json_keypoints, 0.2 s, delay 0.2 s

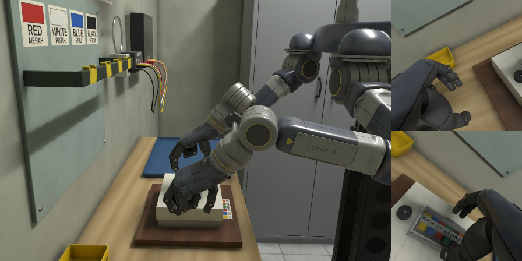R 467 131 135, 6 1 -100, 100 -2 6, 62, tips 14 7 125, 24 84 125, 6 84 126, -11 43 56, -22 42 51. L 462 349 141, 0 -26 -97, -100 2 0, 44, tips 15 -17 124, 23 -76 125, 6 -76 125, -10 -40 66, -21 -39 60. Base. Camera 468 980 483, -1 -96 -26, -100 1 2
{"right": {"points": [460.2, 130.3, 254.7, 426.2, 131.7, 132.5, 508.3, 130.3, 137.4], "thumb": [14.5, 6.7, 124.6], "index": [23.7, 83.9, 125.4], "middle": [5.7, 84.1, 125.5], "ring": [-10.5, 42.5, 56.1], "little": [-22.2, 42.2, 50.8]}, "left": {"points": [462.7, 380.5, 256.7, 430.3, 349.8, 140.8, 494.7, 348.5, 141.0], "thumb": [15.2, -17.0, 124.3], "index": [23.5, -76.4, 125.4], "middle": [5.9, -76.4, 124.9], "ring": [-9.7, -40.3, 65.9], "little": [-21.1, -38.7, 59.7]}, "base": [0.0, 0.0, 0.000]}

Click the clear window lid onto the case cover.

{"right": {"points": [418.1, 81.5, 301.8, 385.2, 94.2, 175.0, 492.0, 91.4, 193.3], "thumb": [14.5, -5.4, 124.6], "index": [23.7, 97.5, 125.4], "middle": [5.7, 98.0, 125.5], "ring": [-10.4, 41.6, 63.0], "little": [-20.7, 38.1, 56.8]}, "left": {"points": [463.1, 380.3, 256.5, 430.5, 349.7, 140.6, 495.0, 348.4, 140.7], "thumb": [15.3, -17.0, 124.3], "middle": [5.9, -76.3, 124.9], "ring": [-9.8, -40.4, 65.9], "little": [-20.8, -38.6, 59.8]}}
